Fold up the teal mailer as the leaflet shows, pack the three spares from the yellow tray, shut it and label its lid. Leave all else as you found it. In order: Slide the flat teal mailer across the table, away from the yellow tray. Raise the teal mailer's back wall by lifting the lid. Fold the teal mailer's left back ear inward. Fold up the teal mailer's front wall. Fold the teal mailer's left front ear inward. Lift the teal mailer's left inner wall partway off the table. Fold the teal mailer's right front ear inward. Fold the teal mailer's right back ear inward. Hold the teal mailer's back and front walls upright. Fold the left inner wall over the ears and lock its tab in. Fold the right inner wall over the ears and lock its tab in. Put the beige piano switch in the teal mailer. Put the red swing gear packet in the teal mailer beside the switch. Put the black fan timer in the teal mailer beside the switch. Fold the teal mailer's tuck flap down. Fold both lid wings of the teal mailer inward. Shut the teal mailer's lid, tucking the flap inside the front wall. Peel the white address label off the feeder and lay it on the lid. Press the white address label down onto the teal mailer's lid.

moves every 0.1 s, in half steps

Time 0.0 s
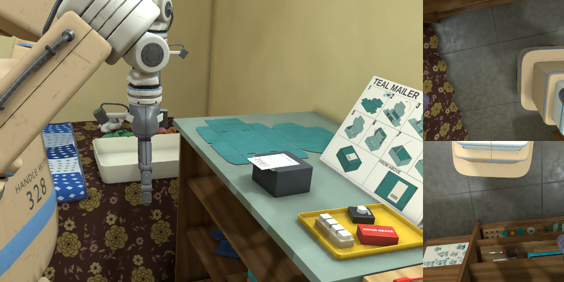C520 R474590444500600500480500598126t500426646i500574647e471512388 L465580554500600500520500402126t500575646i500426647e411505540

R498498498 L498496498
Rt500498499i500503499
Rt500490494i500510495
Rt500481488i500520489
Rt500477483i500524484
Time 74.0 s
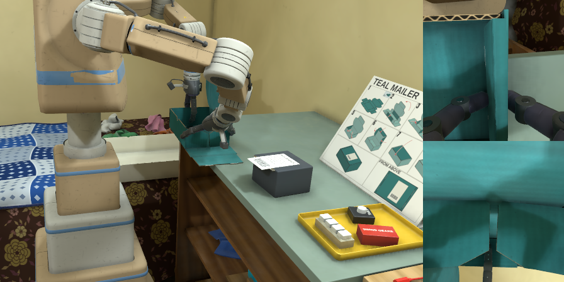C520 R503619594473561574406500466126t500417640i500580642e511543496 L487621644500600501468499595010t500516644i500489644e454524676

hold
Li500505498
hold
Lt500488496i500506498
L499500496t500481491i500517492
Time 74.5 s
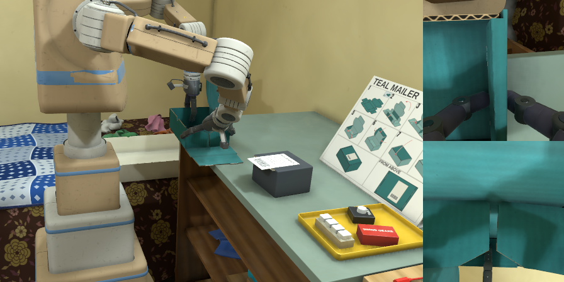C520 R503619594473561574406500466126t500417640i500580642e511543496 L487621644500600501468499595008t500515644i500490644e454524676

Lt500479490i500520490
L499500496t500477489i500520490
L499500496
L498500498
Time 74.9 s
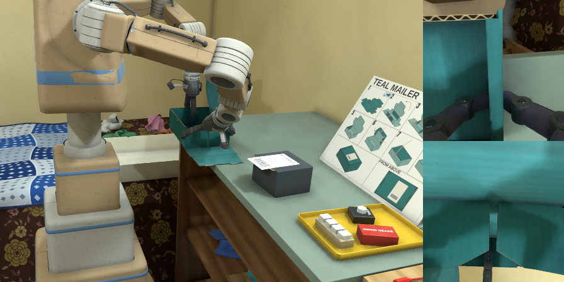C520 R503619594473561574406500466126t500417640i500580642e511543496 L486622645500600501468499595003t500512643i500492643e454524677

L498500498
Li500521489
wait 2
R498500502t500504502i500490504
R500498498t500501500i500498501
R501498492t500498499i500502499
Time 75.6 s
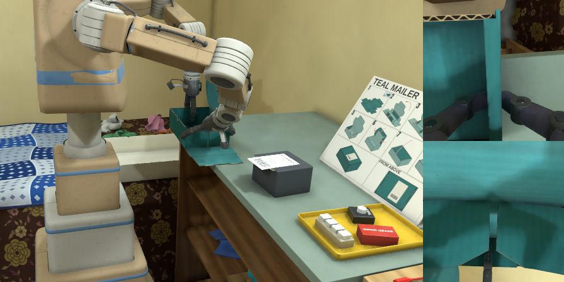C520 R503619594473561574406500466126t500417640i500580642e511543496 L486622645500600500468500595003t500511643i500492644e454524677

R504496482t500496497i500504497
R508496471500504500500t500491493i500509494
R509498465500504500500t500490493i500511493
R505500474t500493496
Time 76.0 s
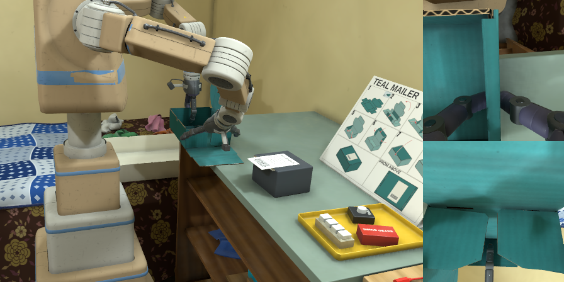C520 R505619589475561575405500468126t500408634i500588637e510543491 L487622645500600500468500595003t500511643i500491644e454524677

Ri500506497
hold
hold
hold
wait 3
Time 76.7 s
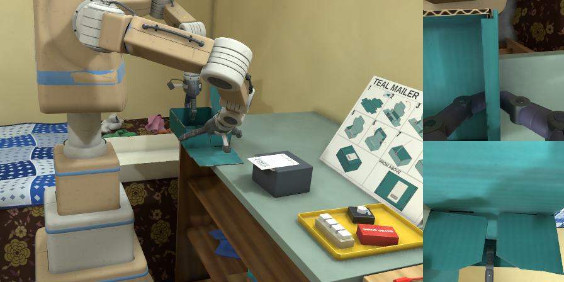C520 R505619587475561575405500468126t500405633i500594634e510543490 L487622645500600500468500595003t500510643i500491644e454524677

R484480482t500515510i500489507 Lt500485493i500517492
R470462464 Lt500488495i500513495
R468452466t500514509i500490506 Lt500490496i500510497
R472448480500500500500t500510506i500487508 Lt500491496i500507497
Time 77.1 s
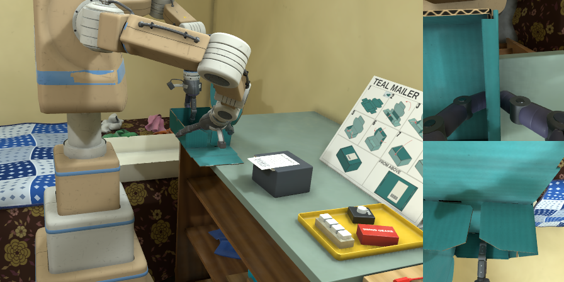C520 R501612582475561575405500468126t500419642i500585640e508539482 L487621644500600500468500595004t500511643i500491644e454524677

R477442503t500509504i500489507 Lt500492497i500506498
R481440524t500507502i500489505 Lt500493497i500505498
R482458558502500500500t500506500i500488502e520480549 Li500504499
R482482590504500503500t500504500i500489501e528500582
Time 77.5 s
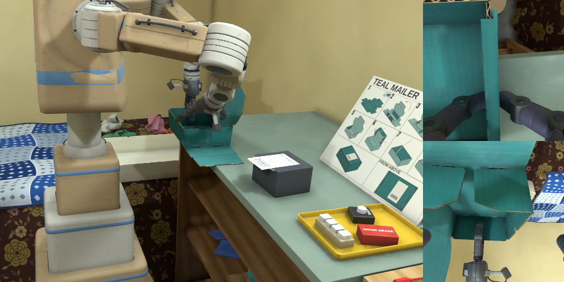C520 R497602587476561575405501469125t500429646i500571647e509533484 L487622644500600500468500595005t500511643i500490645e454524677

R482492609504500503500t500504500i500488500 Lt500494498
R481494611506500501500t500509500i500489500
R480494608506500501500t500509500i500489500 Lt500495498
R480496606t500509500i500489500
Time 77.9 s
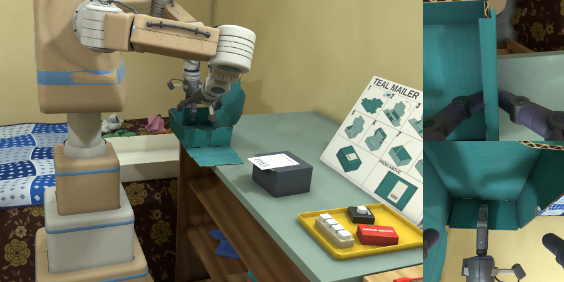C520 R493601610474558577405500468101t500439646i500556647e513537505 L487622645500600500468500595005t500510643i500489645e454524677

R478500608t500507500i500489500 L498500500
R476504608t500507500i500490500e486514605
R476506606t500507500i500496500e478512604 Lt500494498i500506498
R477508598t500508500i500496500e471516597
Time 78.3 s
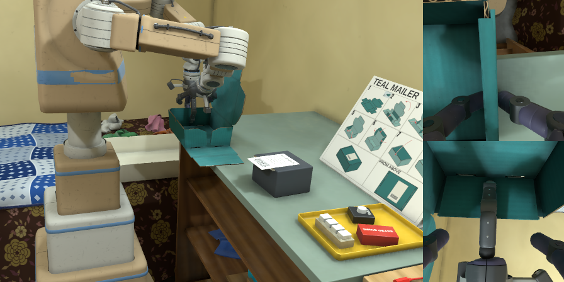C520 R489602634474558577405500468081t500448646i500545647e511540527 L486622645500600500468500595005t500510643i500489645e454524677

R484518560t500508500e476522561
R493524519t500499500i500495500e487522522
R500526498t500501500i500489499e495518507
R501522496t500502500i500500499
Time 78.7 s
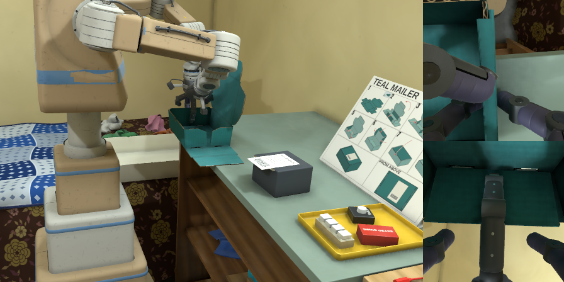C520 R487607642474558577405500468071t500452646i500540647e507544536 L486622645500600500468500595005t500509643i500488645e454524677

R501516496502500500500t500504500i500503500
R499516496
R499522494t500503500i500505501
R499526494i500506501
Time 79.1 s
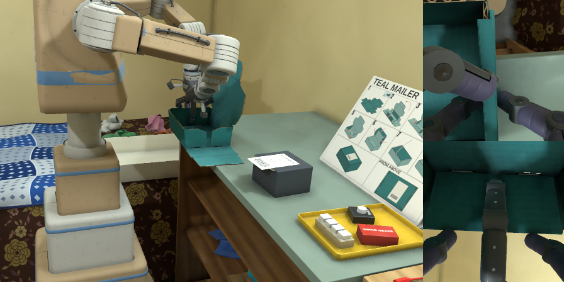C520 R487608642474556579405500468068t500455646i500540646e507546535 L486622645500600500468500595005t500510643i500488645e454524677

R499528494t500503500
Ri500506501
Ri500506501
Rt500502500
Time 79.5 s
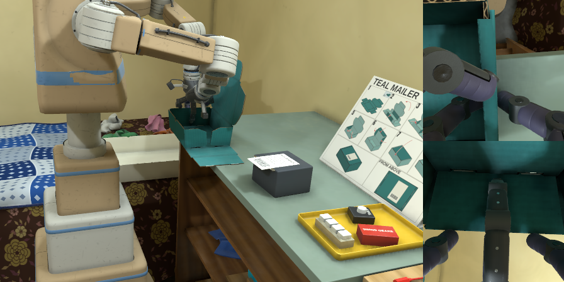C520 R488608642474555579405500468068t500456646i500541646e507547535 L486622645500600500468500595005t500510643i500488645e454524677

R495528491i500506501
hold
R495530491i500507501
R495532491
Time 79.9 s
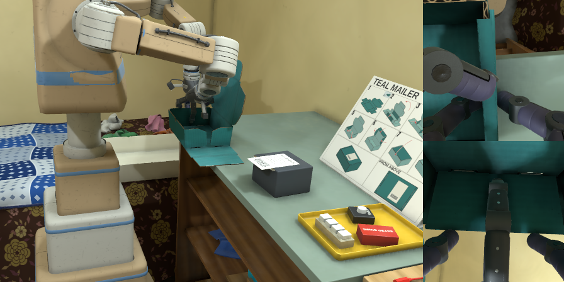C520 R488608642474555580405500468068t500457646i500542646e507547535 L486622645500600500468500595005t500510643i500488645e454524677

R495534489i500507502
Lt500496499i500508498
Ri500507502
hold
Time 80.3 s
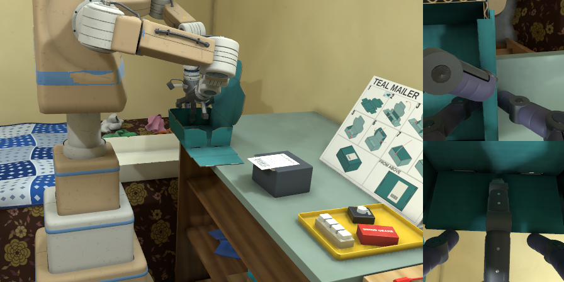C520 R488608642473554580405500468068t500457646i500542646e507547535 L486622645500600500468500595005t500510644i500488646e454524677

Ri500508502 Lt500494498i500509497
hold
R495522489
R496510487t500501501i500507501
R495498489
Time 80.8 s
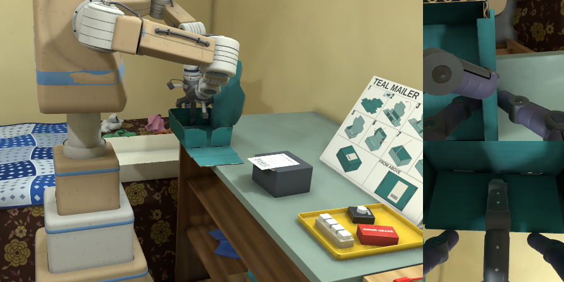C520 R488608642473555579405500468069t500457646i500542648e507546535 L486622645500600500468500595004t500510644i500488646e454524677

R495490491i500508500
R497496494i500505499
R497504496t500504499i500493499
R496512497t500507499i500485499
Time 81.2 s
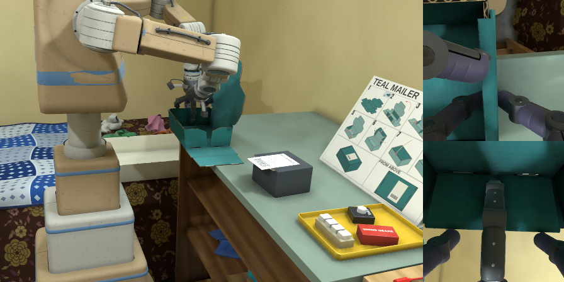C520 R487608641474557578405500468074t500458646i500549647e507545535 L486622645500600500468500595005t500510644i500489646e454524677

R499518496t500508499i500483499
R501524496i500483498
R503528496t500502500i500486499
R504528497t500499500i500489500
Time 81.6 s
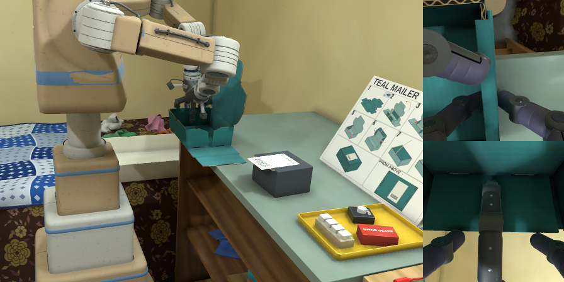C520 R487608641473555579405498468065t500463646i500545646e507547534 L486622645500600500468500595005t500510644i500489646e454524677

Rt500498500i500491500
Rt500496500i500493500
Ri500494501
R503524496t500495501i500494501 Lt500496498i500507497
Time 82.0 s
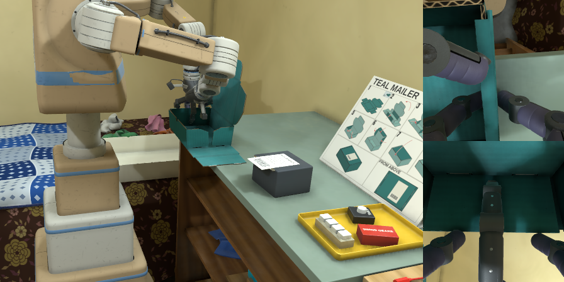C520 R487609641472555579405498468066t500464645i500546646e507547534 L486622645500600500468500595005t500510644i500489646e454524677

R502504498t500494501i500495501 Lt500499499i500502499
R500482498 Lt500501500i500499500
R498462502 Lt500503500i500497500
R499448496t500498500i500499500 L496492497t500505500i500495500
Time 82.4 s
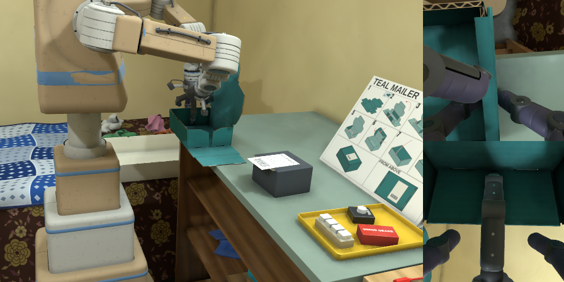C520 R488605642474557578405499469068t500458646i500542647e508544534 L487622645500600500468500595008t500512644i500487646e454524677

R507462463e516466468 L496460497t500519501i500482500
R516480427e522474436 L498428498t500527502i500473500
R522486410e521488416 L496414497i500478500
R522488406500502500500e516494409 L499416496500504500500
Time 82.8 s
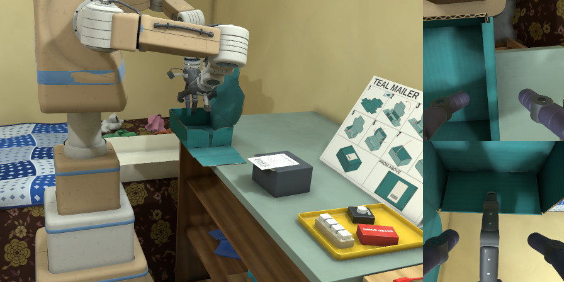C520 R491600629475557578405500469069t500457646i500543647e512538522 L486609645501600500468500595056t500537646i500464647e452516679

R515492413501514506500e508502406 L502448488498526498500t500504500
R509496414503528510500e501512399 L503476480497546496500
R507498414504534513500e493518398 L503492478497556494500
R507496416504534515500e486514403 L503494476497558492500
